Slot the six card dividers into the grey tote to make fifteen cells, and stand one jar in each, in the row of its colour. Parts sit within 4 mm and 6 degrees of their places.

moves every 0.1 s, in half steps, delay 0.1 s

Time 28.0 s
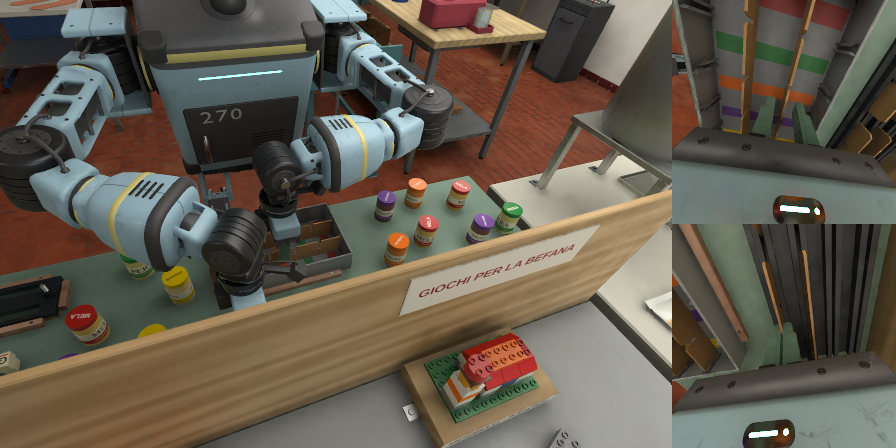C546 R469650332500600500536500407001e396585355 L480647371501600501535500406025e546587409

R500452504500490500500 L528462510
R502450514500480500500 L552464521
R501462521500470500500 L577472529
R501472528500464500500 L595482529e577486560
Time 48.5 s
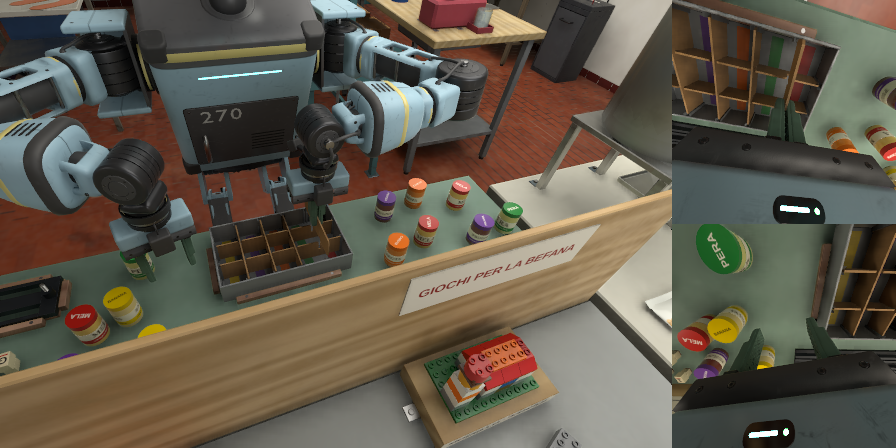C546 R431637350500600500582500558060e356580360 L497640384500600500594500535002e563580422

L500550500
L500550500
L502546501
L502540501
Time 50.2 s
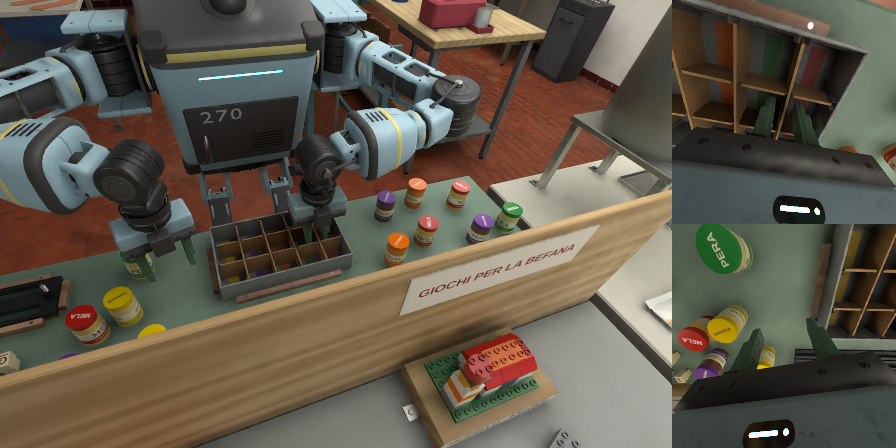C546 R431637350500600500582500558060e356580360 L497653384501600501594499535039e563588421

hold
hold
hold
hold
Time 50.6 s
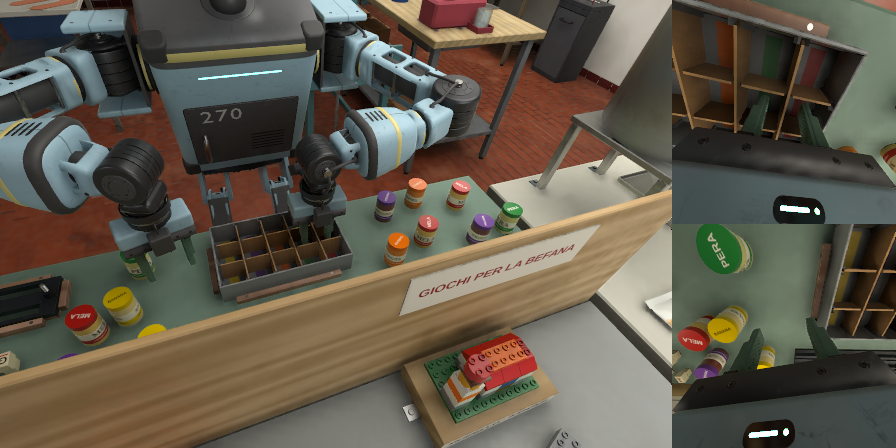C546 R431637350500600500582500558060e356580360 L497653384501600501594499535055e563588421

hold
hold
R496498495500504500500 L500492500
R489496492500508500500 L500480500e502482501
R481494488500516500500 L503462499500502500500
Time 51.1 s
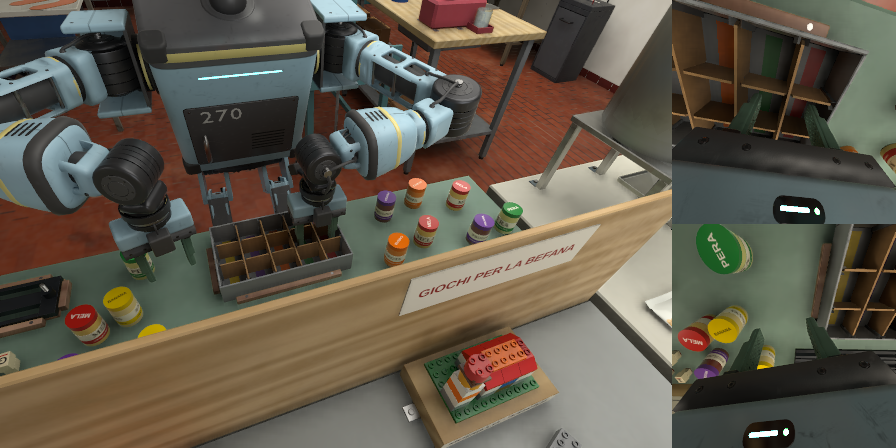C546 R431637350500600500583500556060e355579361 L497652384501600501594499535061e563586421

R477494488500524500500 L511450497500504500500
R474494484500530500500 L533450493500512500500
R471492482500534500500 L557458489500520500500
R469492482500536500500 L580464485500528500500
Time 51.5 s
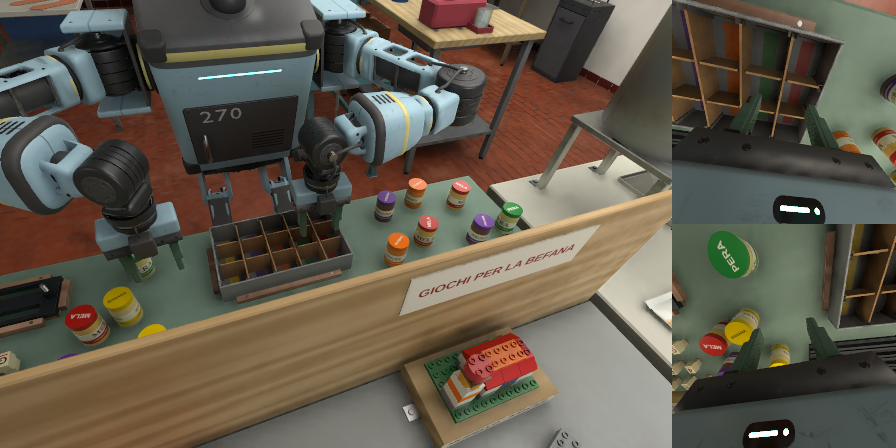C546 R426636346500600500592500540060e350579363 L502642383501600500596499529061e567581425

R469492482500538500500 L591468482500532500500
R469494482500538500500 L599472479500534500500
R467494481500538500500 L596476480500534500500e535490550
R467496481500538500500 L595480482498534499500e527488543
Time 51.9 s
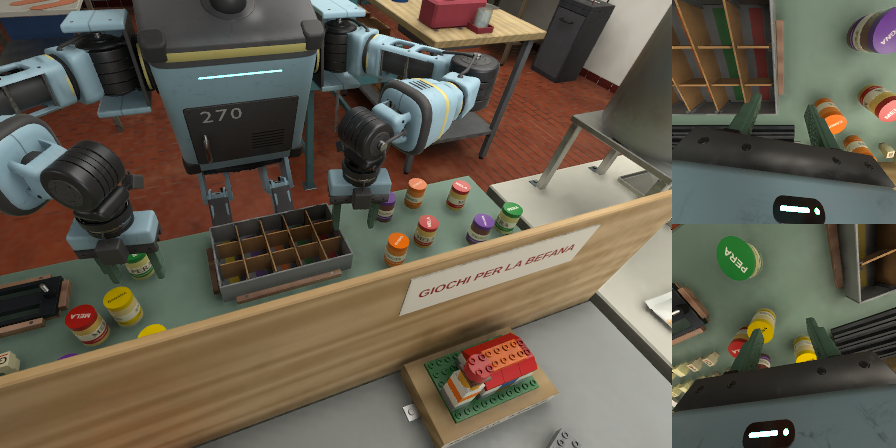C546 R419634342500600500599500513060e345579365 L522635380500600501600500506061e575579436

R469498482500536500500 L590486484498532499500e523494539
R471502482500530500500 L574496484500524500500e516500529
R473508483500524500500 L557508489500516500500
R481514488500514500500 L532516494
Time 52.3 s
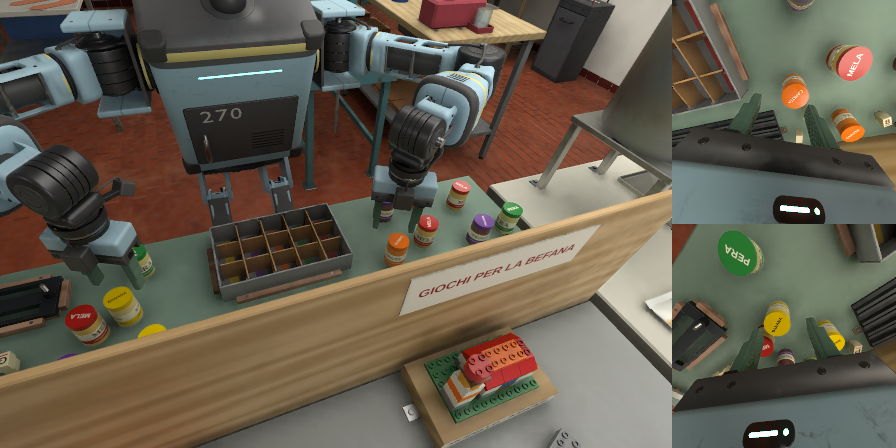C546 R412634339500600500599500488060e341580368 L539633377499600500599501485061e579579443

R490520493500506500500 L513520496
R495518497 L503516499
R498510499 L498508499
L498504499
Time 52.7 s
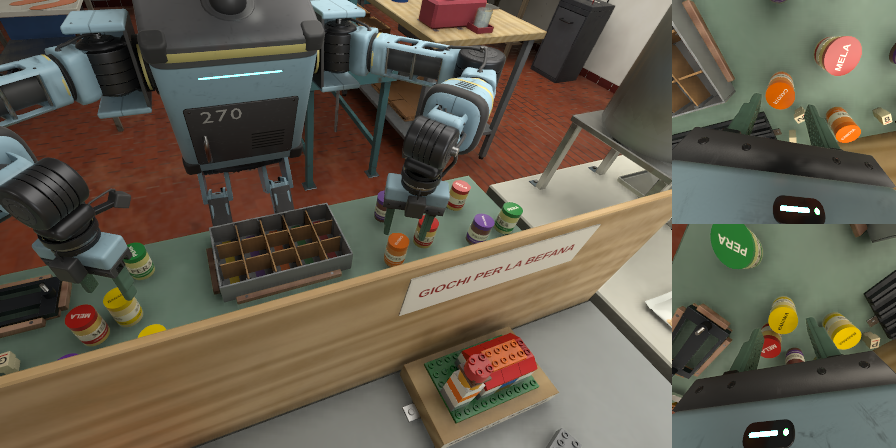C546 R410637337500600500599500483060e340581368 L542636376500600500599500483061e579580443

hold
hold
hold
R501506503
R501514503
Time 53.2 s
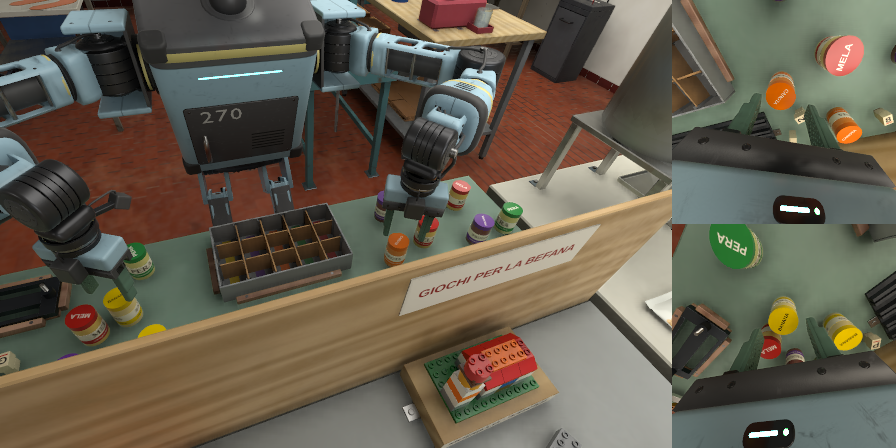C546 R410638337500600500599500483060e340581368 L542637376500600500599500484061e579580443

R501526503e500502500
R499534502
R500532500
R500526500
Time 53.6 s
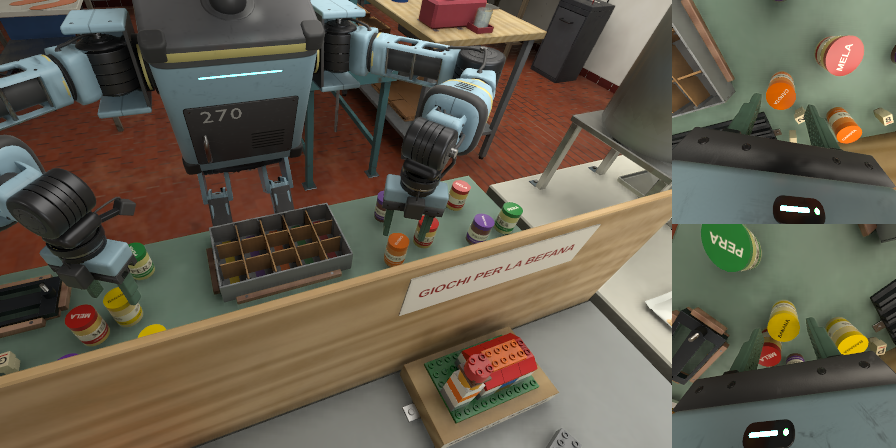C546 R410643338500600500599500483060e340583368 L542636376500600500599500484061e579580443

R500514500
R500508500
hold
hold
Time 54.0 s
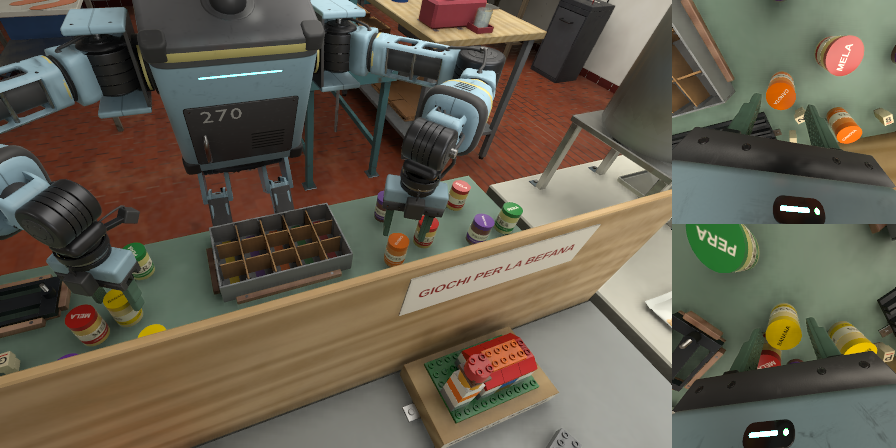C546 R410646338500600500599500483060e340584368 L542636376500600500599500484061e579580443

R500500500
hold
R500500500500500500460
R500500500500500500460
R500500500500500500460
R500500500500500500490
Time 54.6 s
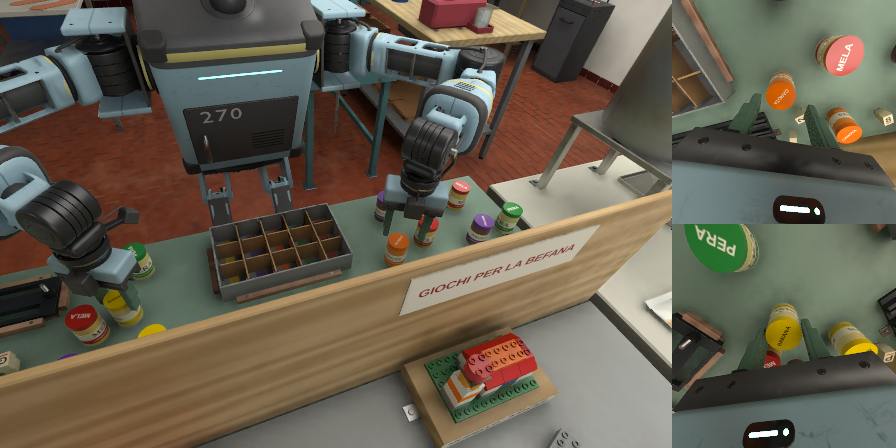C546 R410646338500600500599500483044e340584368 L542636376500600500599500484061e579580443

R500498500500500500490
R500490500500500500490
R500476500
R501454503500502500500
R505434507500504500500
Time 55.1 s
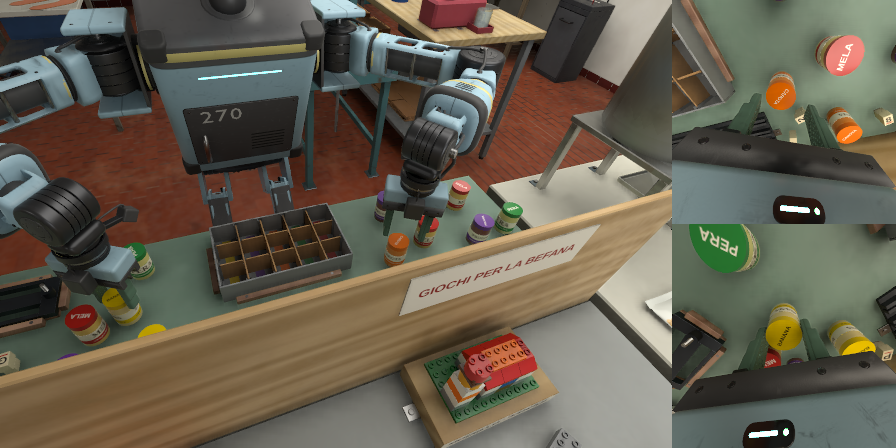C546 R410643338500600500599500483044e340582368 L542637376500600500599500484061e579580443

R518418521500506500500
R531416536500510500500
R546430554500512500500e524464488
R557452568500512500500e533466484
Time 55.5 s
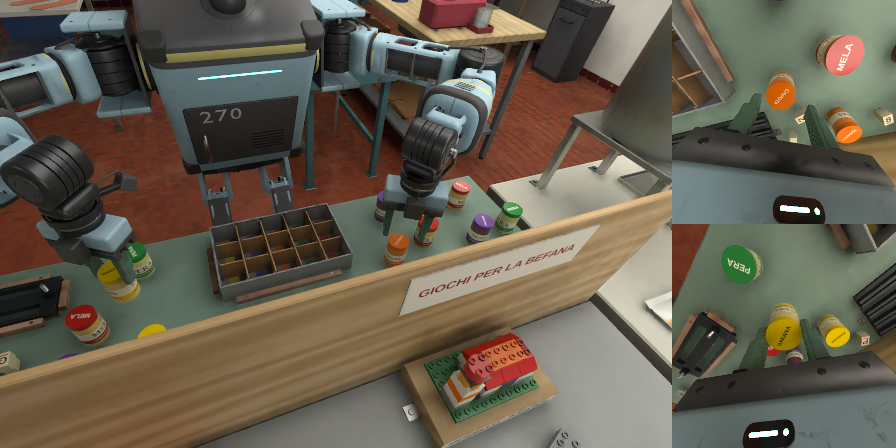C546 R415627343500600500597500477044e343575367 L542636376500600500599500484061e579580443

R564474576502512501500
R567488580502512501500
R568500581500512500500
R567506580501512498500
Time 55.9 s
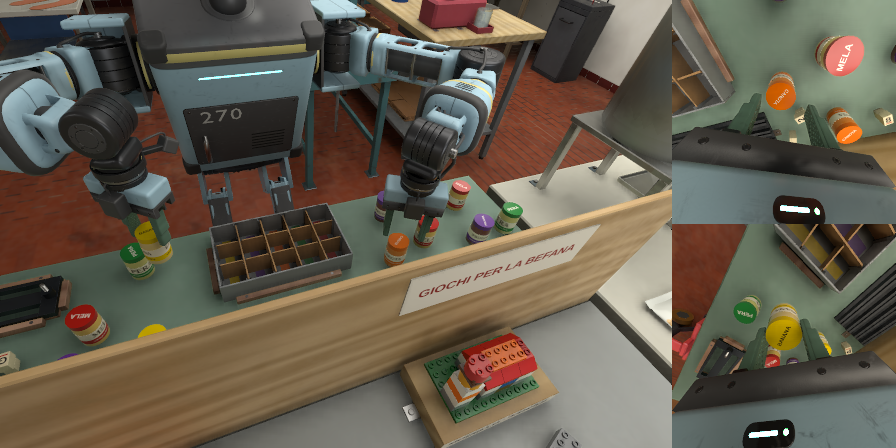C546 R429622360499600500595501468044e354572361 L542636376500600500599500484061e579580443

R566512577501510498500e568488477
R561514573500510500500e572488479
R552520561500508500500e567496483
R539522545500506500500e549502487
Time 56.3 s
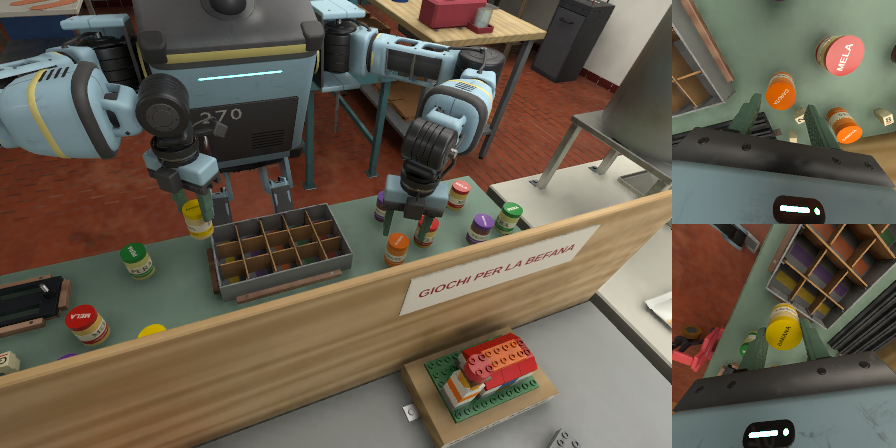C546 R442625376500600500592500461044e369570357 L542637376500600500599500484061e579580443

R520524526
R508522511
R501518503
R500508500
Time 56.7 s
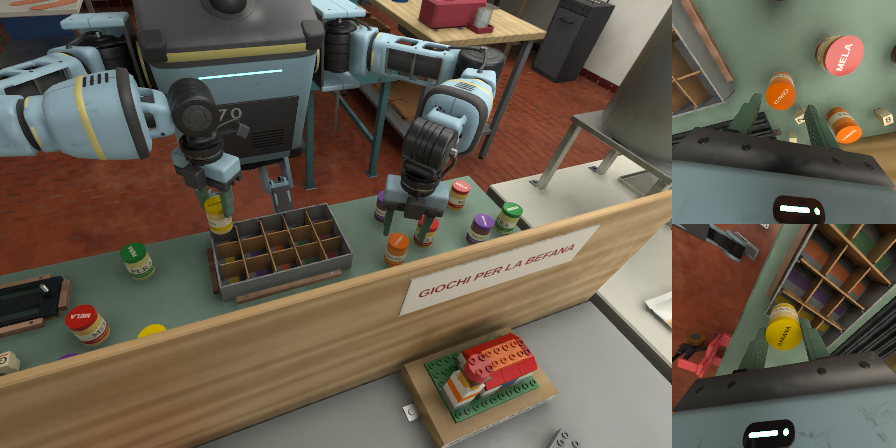C546 R446630381500600500591500459044e374572356 L542637376500600500599500484061e579580443

hold
hold
hold
R502506501500500500506 L496506503
R504518502 L495514504
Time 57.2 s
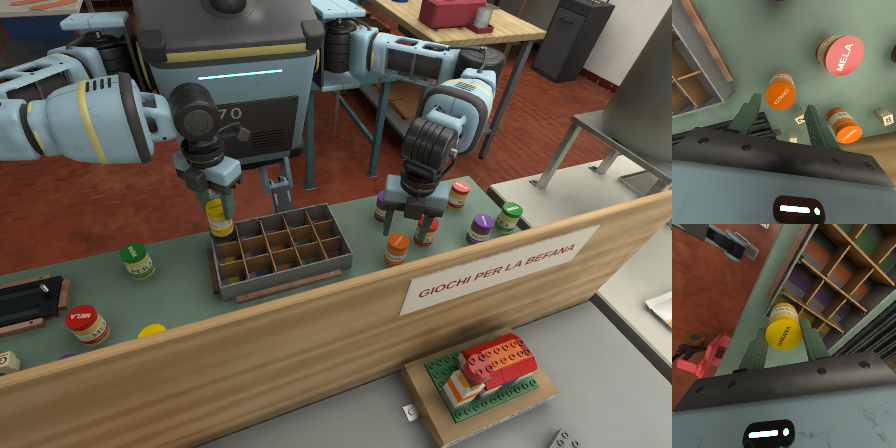C546 R446631381500600500591500459044e374572356 L542636376500600500599500484061e579580443

R504536502 L495526504
R502548501 L496534503
R500552500 L497534501
R500546500498500499500 L497526501
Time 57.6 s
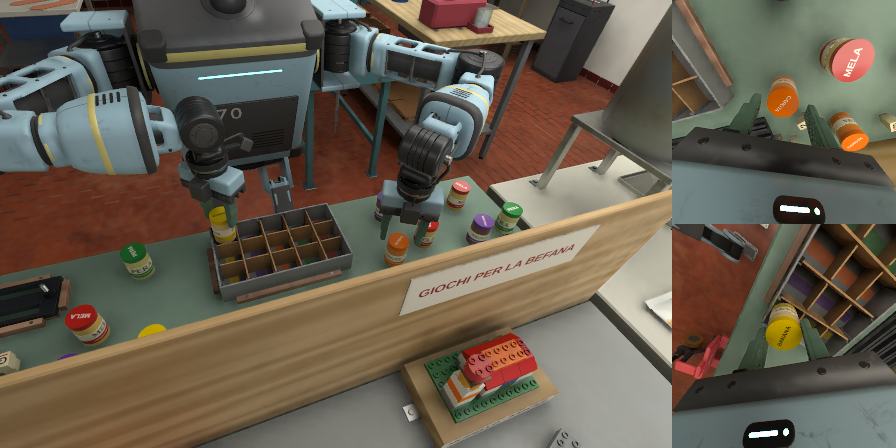C546 R447639381500600500591501460045e375578355 L541642377500600500599500483061e579583443

R500534500 L500516500
R500520500 L500508500
R500510500
hold
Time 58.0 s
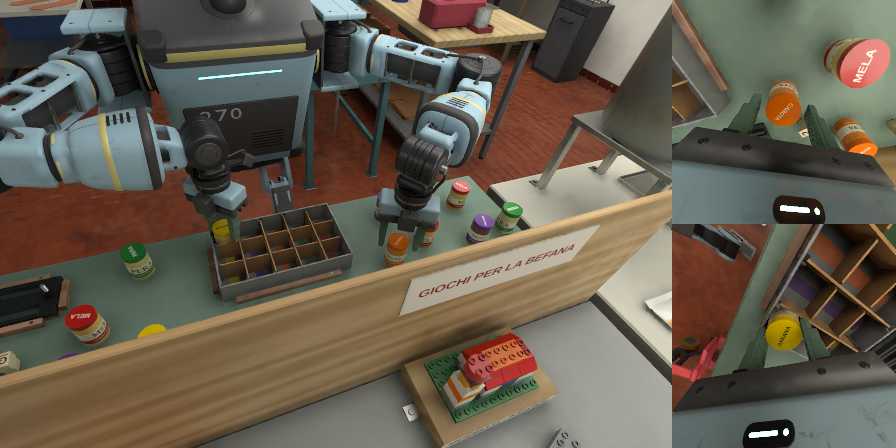C546 R447645381500600500591500460045e375581355 L541645377500600500599500483061e579584443

hold
R500506500500500500516 L500500500500500500460
L500500500500500500460
L500500500500500500460
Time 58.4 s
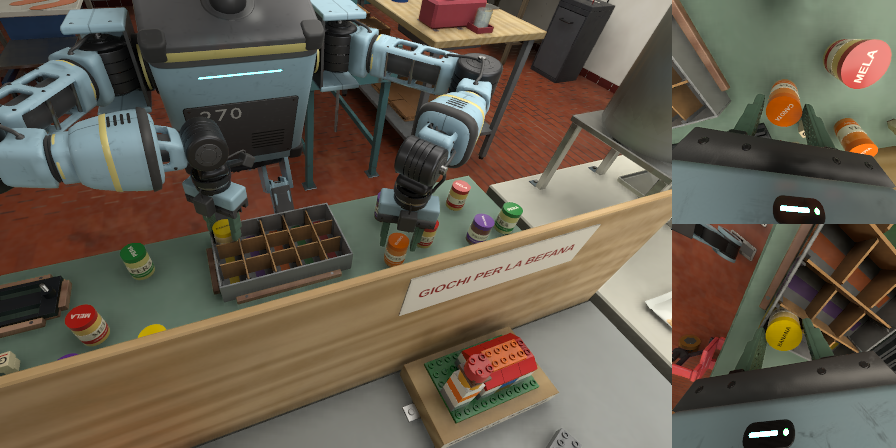C546 R447646381500600500591500460061e375581355 L541646377500600500599500483044e579585443

L500500500500500500490
R500496500e500490500 L500494500500500500490
R500490500 L500484500500500500490
R500478500 L498464499500502500500
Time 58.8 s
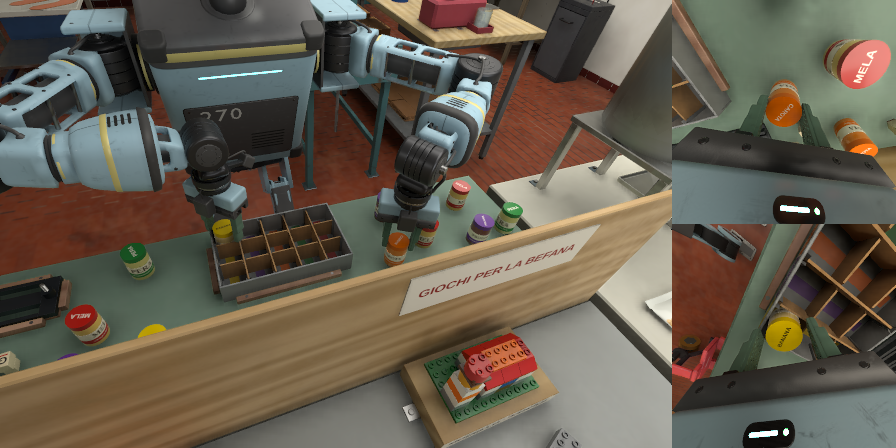C546 R447645381500600500591500460061e376580355 L541644377500600500599500483044e579584443

R496464500 L496442498
R485460494 L482424495500506500500e491462486
R469464486 L461414493501510498500e483452476
R450470479 L436422489501512498500
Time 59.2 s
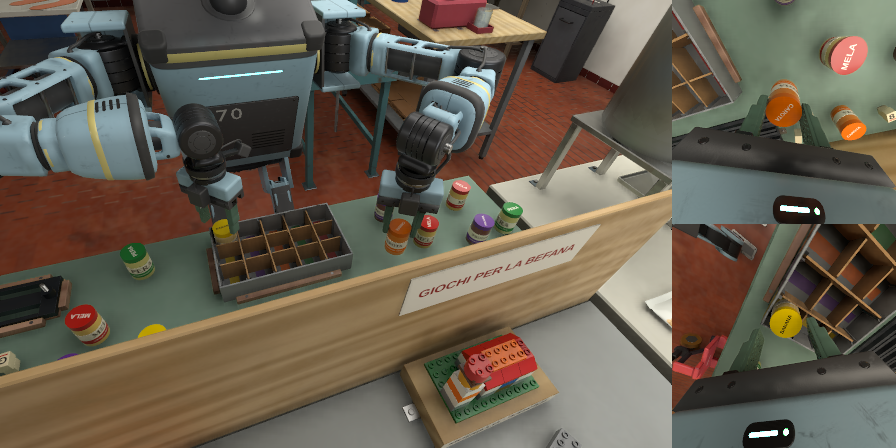C546 R444638380500600500591500460061e371576356 L537630376500600500598500479044e577577440

R436476471500502500500 L416442483500512500500
R425482466 L402466480500512500500
R422484464e412496535 L396482479500512500500
R422488464e416498540 L395496481500512500500
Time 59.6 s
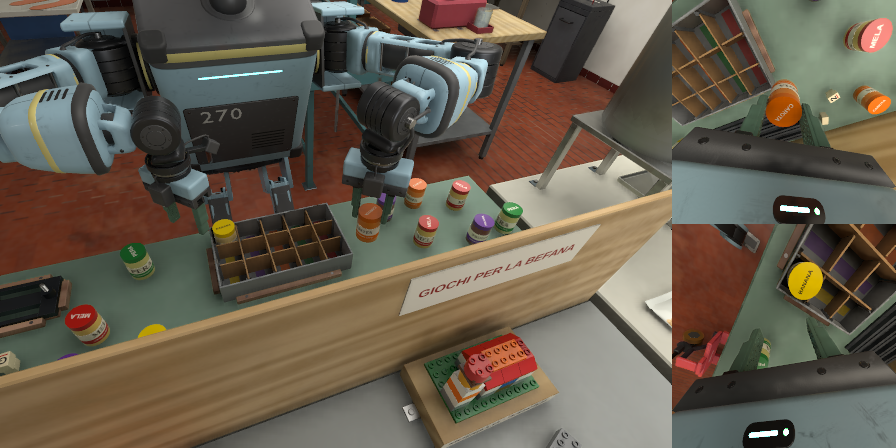C546 R429633373500600500591499459061e353575362 L517621372501600501596500470044e568573428

R422492464e416504544 L395504481500514500500
R425496466e422508545 L396510479500514500500
R434502470502502501500 L397514480500512500500
R447508477 L410516482500510500500e436502453
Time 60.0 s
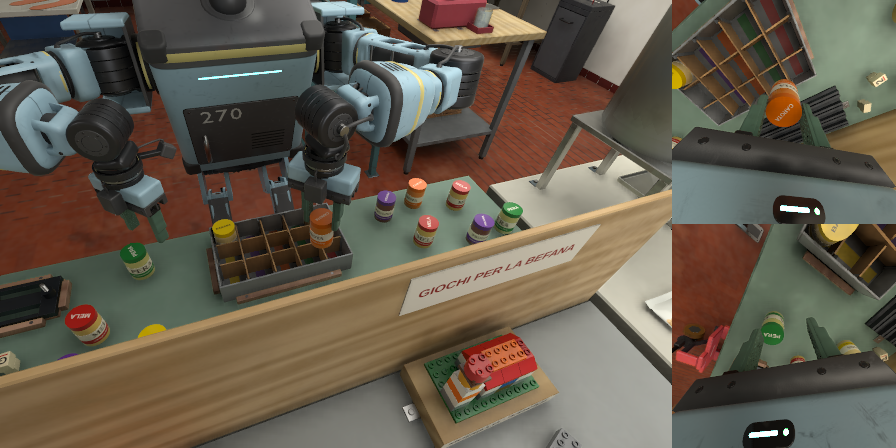C546 R413632366500600500591500458061e337577371 L495623367501600501592499461044e554573414

R464516483 L429518485e448500466
R481520490 L451524490499504502500
R493520496 L475526496
R498512499 L492518498
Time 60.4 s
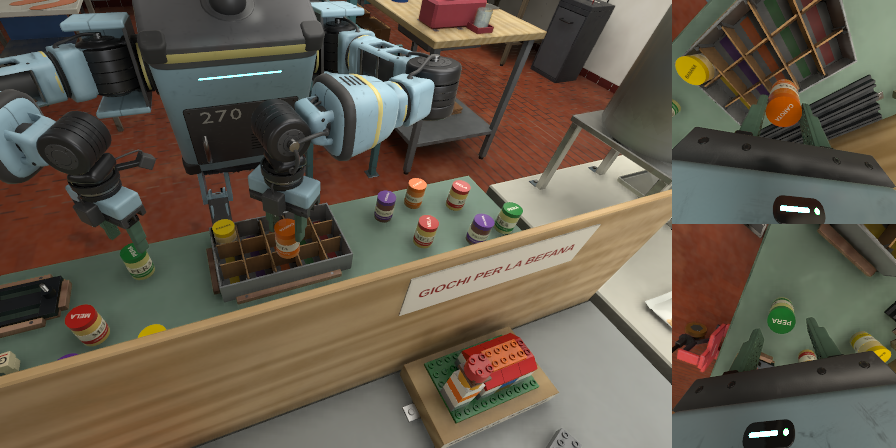C546 R408636363500600500591500458061e332579374 L483628365501600500591499458044e545574409

R500508500 L499512502
R500504500 L500504500
L500500500
hold
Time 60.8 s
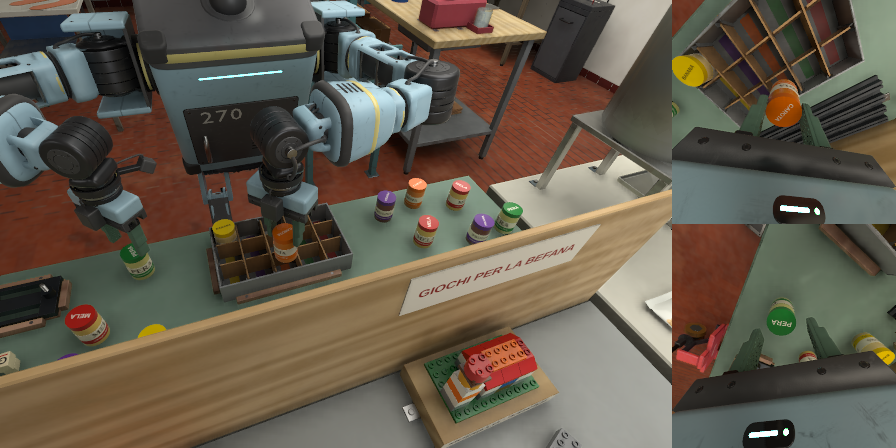C546 R408637363500600500591500458061e332579374 L483630365501600500591500458044e545575409

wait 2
R499506502 L502506501500500500506
R496514503 L502518501
R495526502 L500536500
R496534503 L500548500
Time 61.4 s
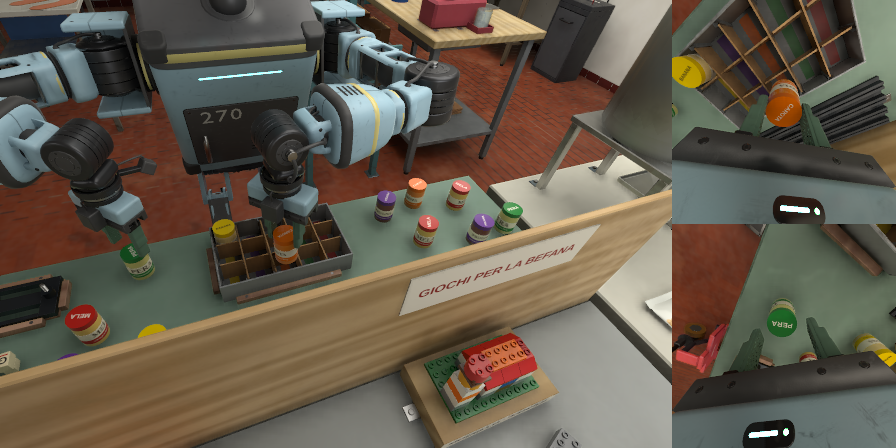C546 R407639364500600500591500458061e332580375 L483632365501600500591500458044e546576409

R499534502 L500552500
R500526500 L500544500
R500516500 L500532500
R500508500 L500522500e500504500
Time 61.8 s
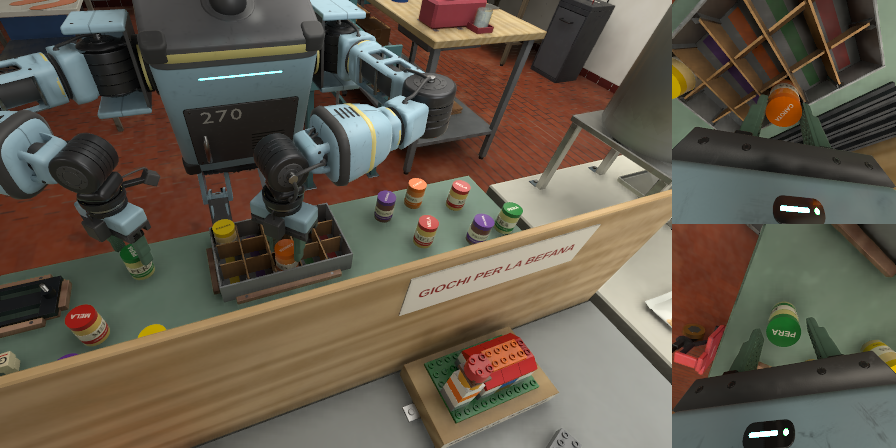C546 R407646364500600500591500458061e332583375 L483643365501600501591500458044e545583408

hold
hold
hold
R500500500500500500460 L501504503501500498516
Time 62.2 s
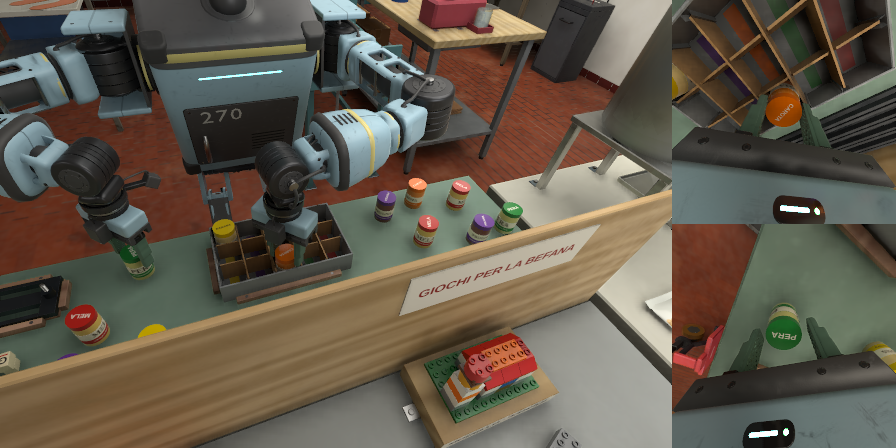C546 R407646364500600500591500458061e332583375 L483645365500600500591500458044e545583408

R500500500500500500460
R500500500500500500460
R500500500500500500460
R500500500500500500490
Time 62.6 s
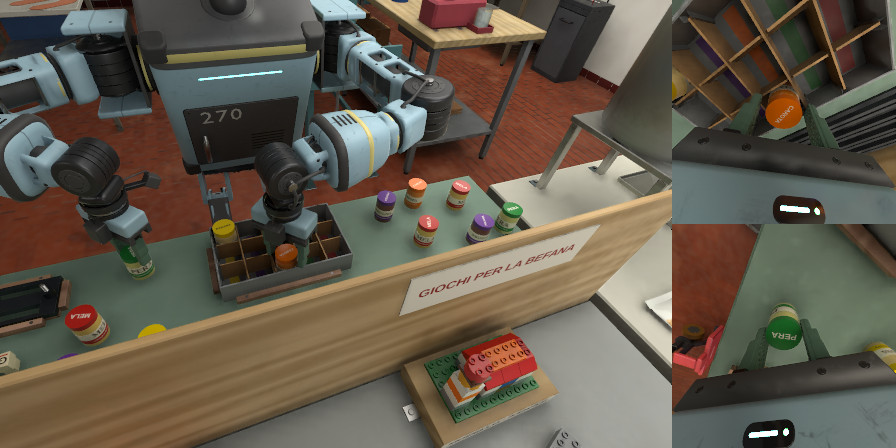C546 R407646364500600500591500458044e332583375 L483645365501600500591499458060e545583408

R500500500500500500490
R500494500500500500490 L501496498
R500484500 L501488498
R503462499 L500474500
R508438502 L503458504
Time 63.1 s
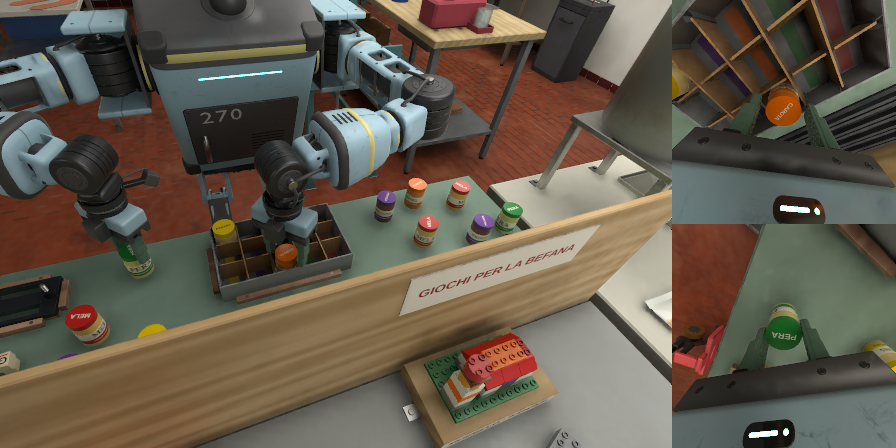C546 R407644364500600500591500458044e331583375 L483643365501600501591499458060e545582408

R523420503e518460487 L516452513
R545412505 L535456527
R569422507 L553468541
R591440507500498500500 L565476552
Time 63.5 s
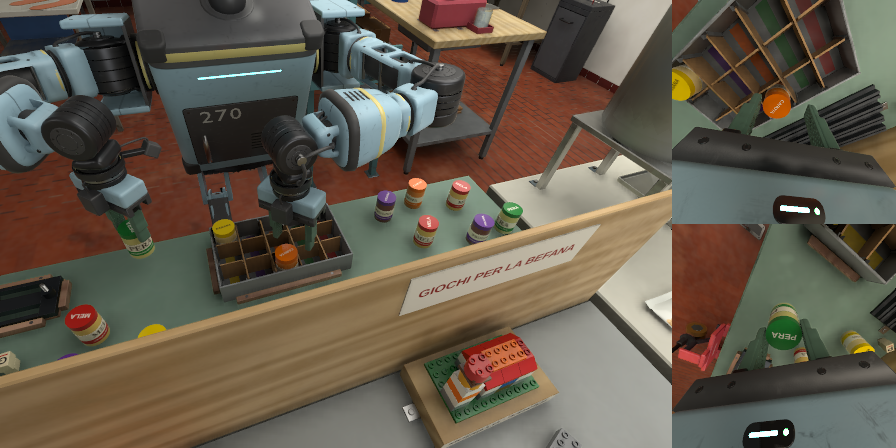C546 R414627364500600500591500458044e336575372 L488634369501600500591499458060e549578411

R604460509 L571482558499500502500
R608476509e607470455 L573488559e571490567
R610486510e612472464 L575492560
R610494510 L575496560
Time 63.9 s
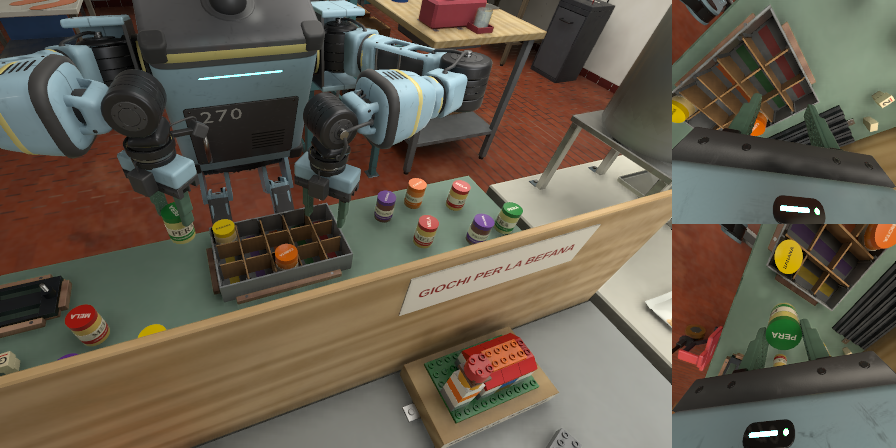C546 R439620366500600500591500459044e363567359 L506630383500600499591499458060e568575427

R608498509 L573498559
R611498508 L572498560
R611498508 L572500560
R610498510e609492503 L575502560e542504592
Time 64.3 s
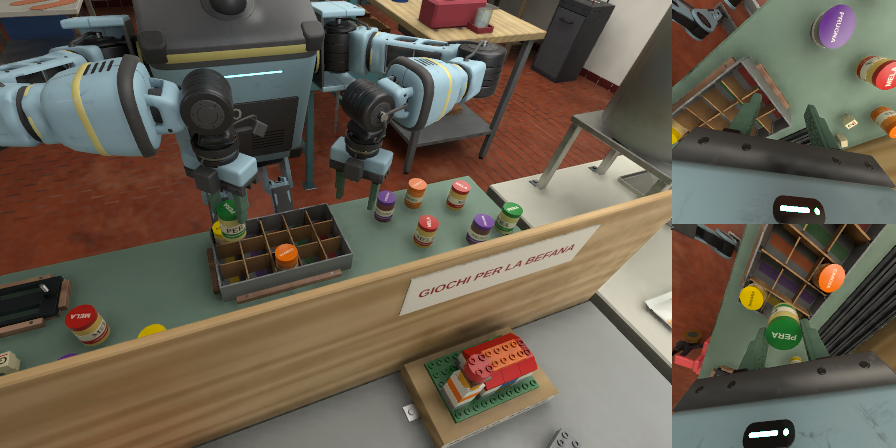C546 R462619368500600500591501459044e387566356 L521630396500600500591500458060e580577445

R608500509e605494510 L572504556e535502593
R608502509501498498500e606500517 L565506552
R597510508e594508520 L554512544
R580516506e577510520 L542518536
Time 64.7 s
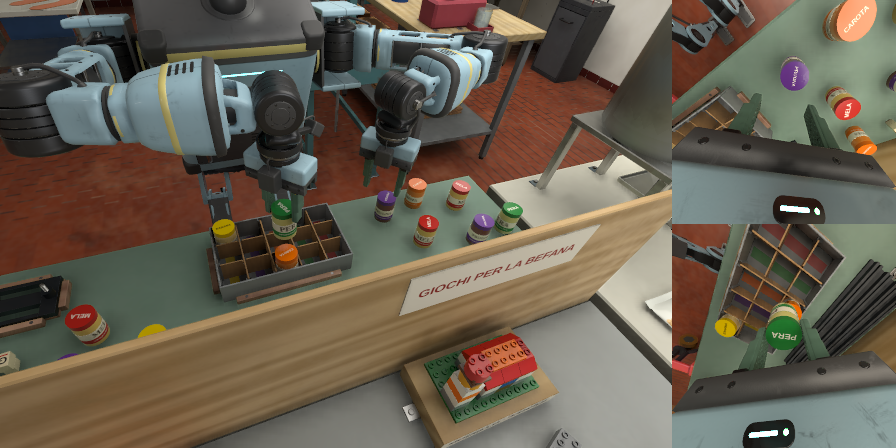C546 R485620370500600501591501459044e410566359 L535632408500600500591500458060e586579464

R555518502498500499500 L527520521
R530524500 L511520510
R510520498 L502514501
R501514498 L500510500
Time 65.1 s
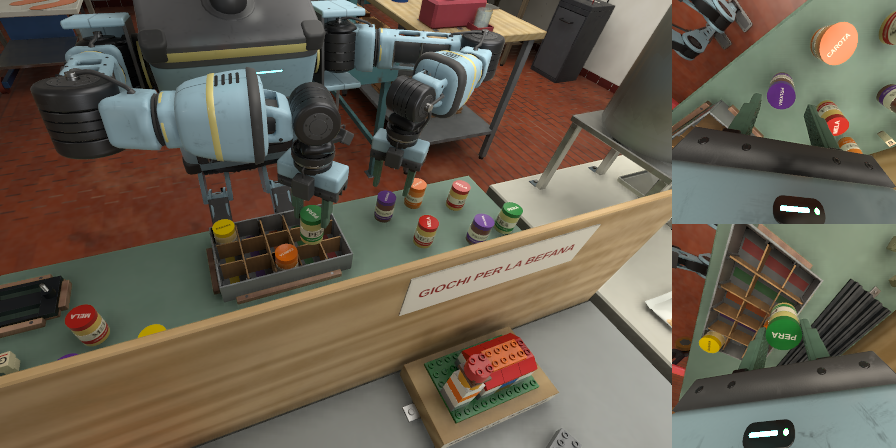C546 R493625371500600500591500459044e417568362 L539636411500600500591500458060e587580469

L500506500
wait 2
R500500500
hold
R499502497500500500506 L498502499
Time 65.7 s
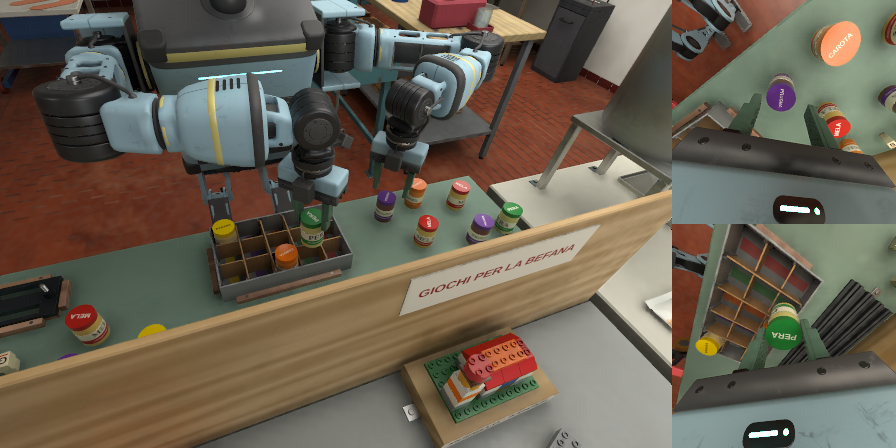C546 R493626370500600500591500459044e417569361 L539636411500600500591500458060e587581469

R498508495 L497504501
R499520493 L495512502
R500536496 L495522502
R499550497 L497528501
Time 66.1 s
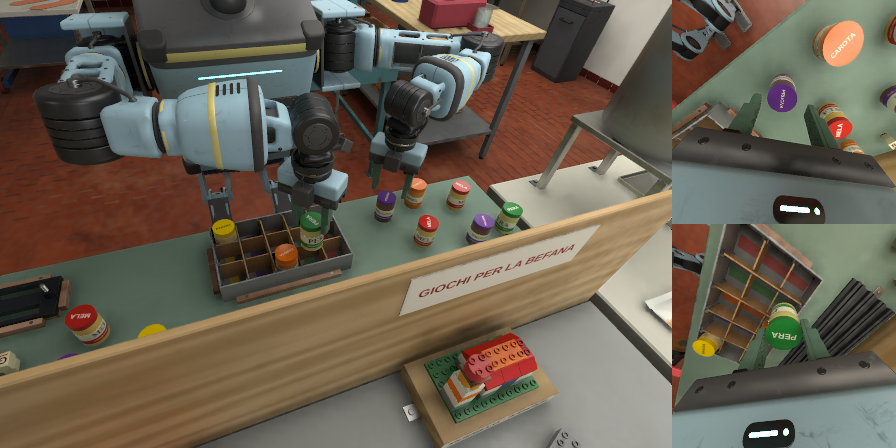C546 R493628370500600501591500459044e417570361 L538638411500600500591500458060e587581469

R500562500 L499530502
R500558500 L500526500
R500550500 L498518499
R500534500 L500510500
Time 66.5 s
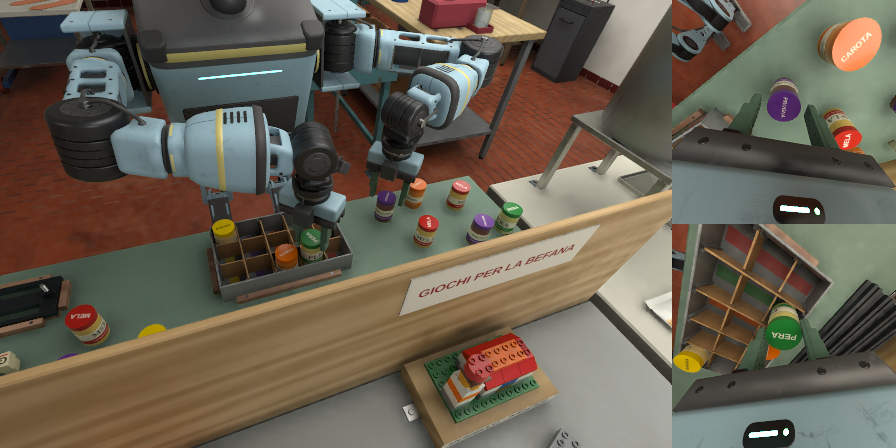C546 R493641369500600501591500459044e418578360 L538644411500600500591500458060e587584468

R500524500 L500506500
R500512500 L500504500
hold
hold
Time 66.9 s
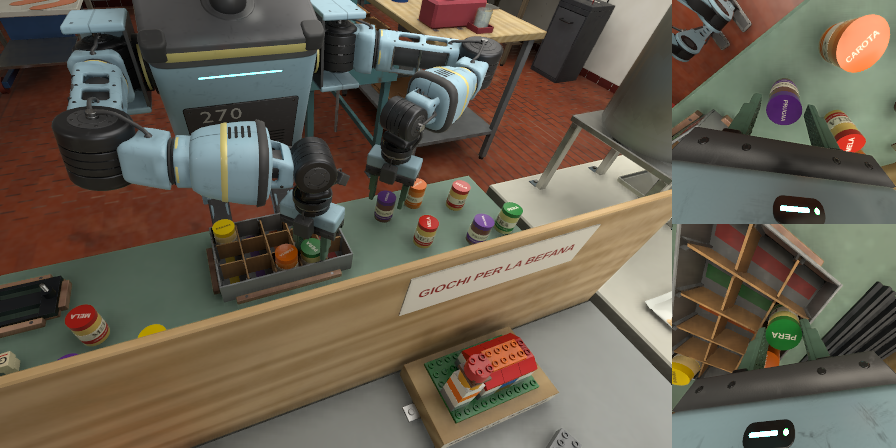C546 R493646369500600500591500459044e418580360 L538645411500600500591500458060e587584468

hold
R500504500500500500516 L500500500500500500460
L500500500500500500460
L500500500500500500460
L500500500500500500490
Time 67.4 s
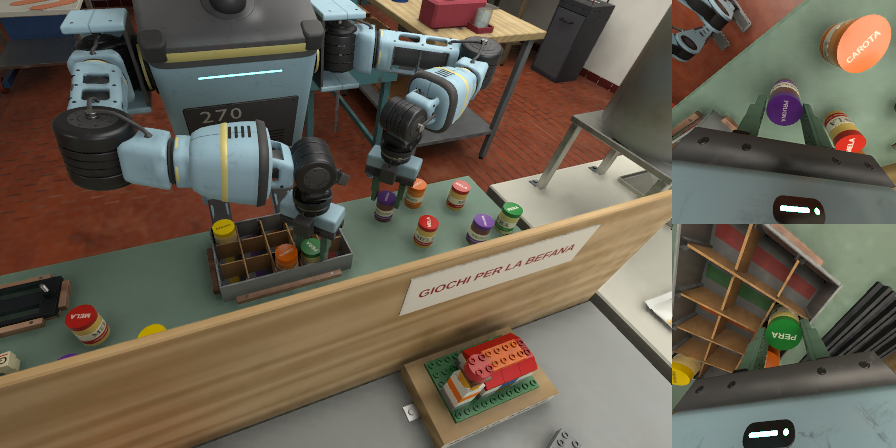C546 R493646369500600500591500459044e418580360 L537645411500600500591500458044e587584468

L500500500500500500490
L500500500500500500490
hold
R499500502
R500496500 L502494501
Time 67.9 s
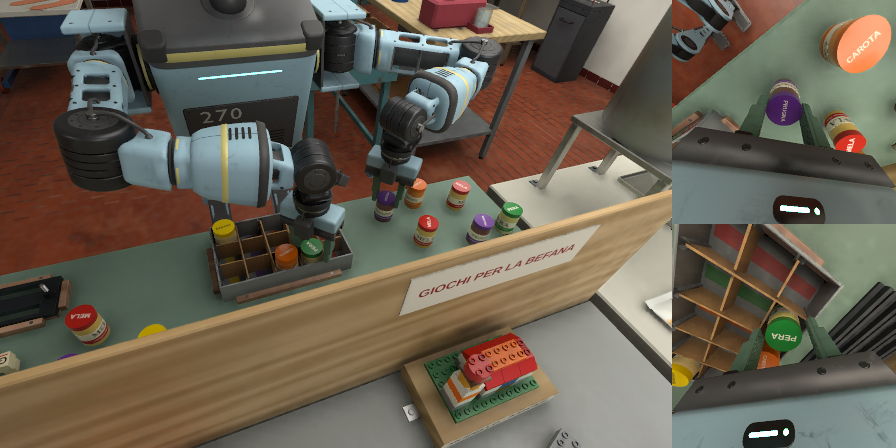C546 R493646369500600500591500460060e418580360 L537645411500600500591500458044e587584468

R500486500 L502484501
R498468499 L499462497
R496448498 L496440495
R485434490 L482422486
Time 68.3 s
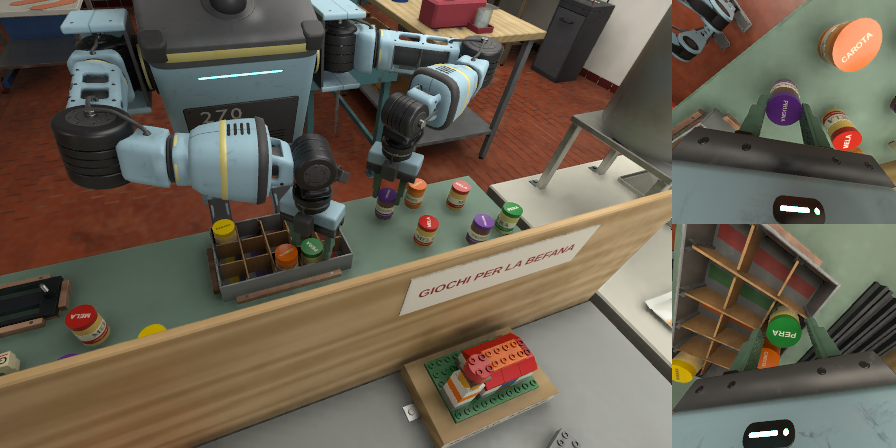C546 R493641369500600500591500459060e417577360 L537640411500600500591500458044e587582468

R467430476 L466414475e490462454
R447440459 L446422461e481454429
R431458446500502500500 L429440450
R422476439e422484484 L421460440
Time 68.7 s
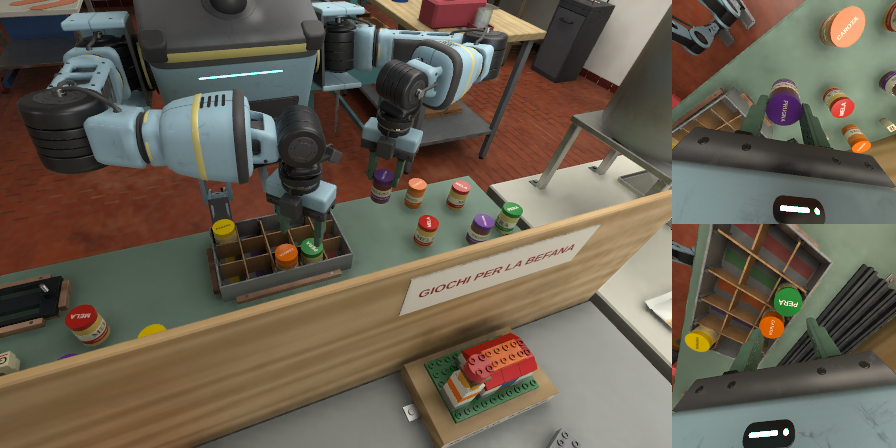C546 R485628363500600500591500459060e406570358 L529623404500600500591500458044e583573454

R419490435e419492487 L415474438
R419500435e421498491 L412484436
R421506436e427508493 L412492436500500500500
R419508435e428510496 L413496434
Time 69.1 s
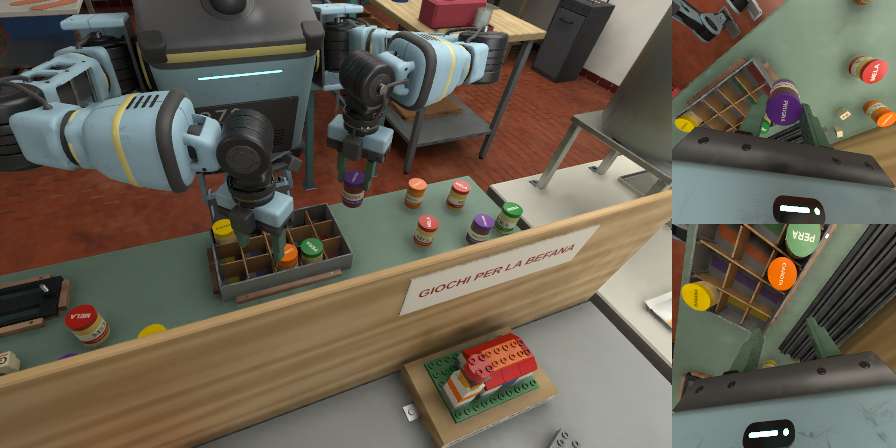C546 R468626349500600500591500459060e389570355 L511618391500600500591500458044e571569432

R419510435 L414498435
R421510436 L413498437
R420510438 L413498437e416494431
R422514439 L413500437e413492438
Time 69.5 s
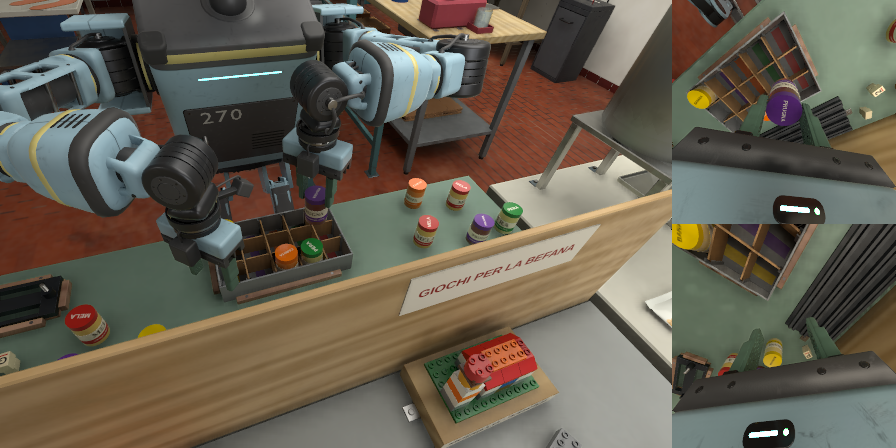C546 R450628335500600500591500459060e375573356 L492618376501600501591500458044e554568415

R425516440 L415504438e412494447
R435520448500502500500 L424510442
R449524460 L439514452
R465526473 L459520467500500500500
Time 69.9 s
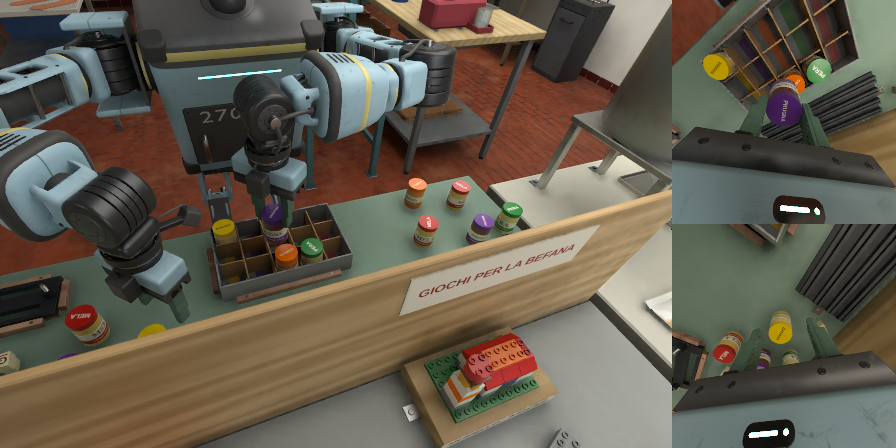C546 R435632323500600500591500458060e366575357 L475620363501600501591499458044e536568405

R485522485 L480522483
R496520495 L494520495
R500512500 L501512498
R500504500 L500506500
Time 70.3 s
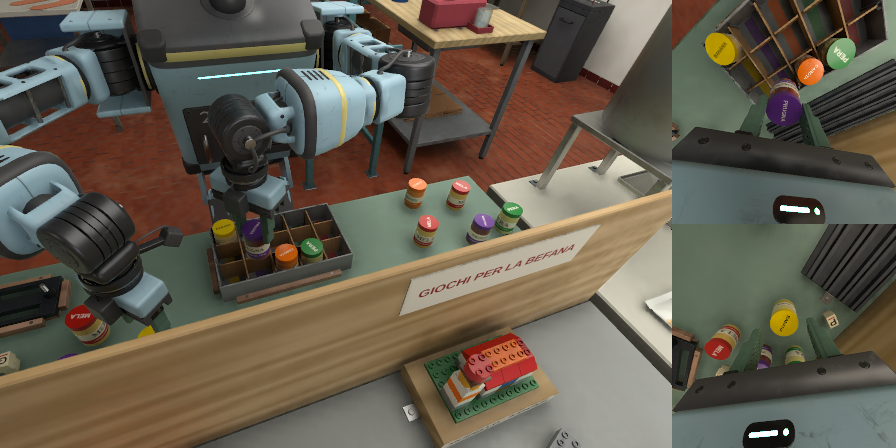C546 R432637321500600500591500458060e365577357 L471624360501600501591499458044e533571404

R500502500
hold
hold
R498504499 L500504500500500500506
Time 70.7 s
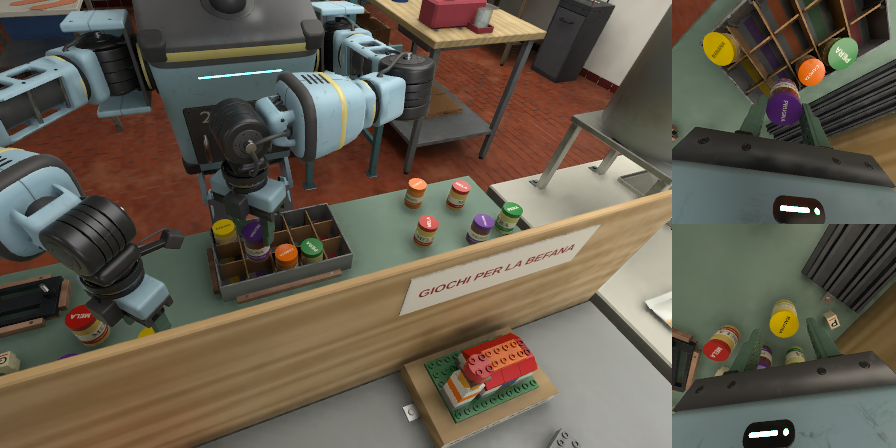C546 R432637321500600500591500458060e365577357 L471625360501600501591499458044e533571403

R497508496 L500514500
R496518495 L498532499
R496528495 L500544500
R497532496 L500556500
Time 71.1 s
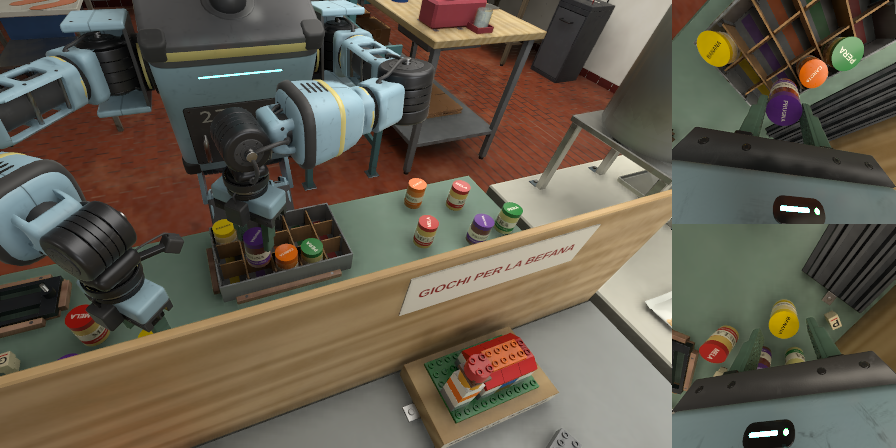C546 R431641320500600500591500458060e365579357 L470631360501600501591499458044e533575403

R501530498 L500558500e503524499
R502522501 L499554502
R499516502 L500542500497500501500
R500508500 L500528500
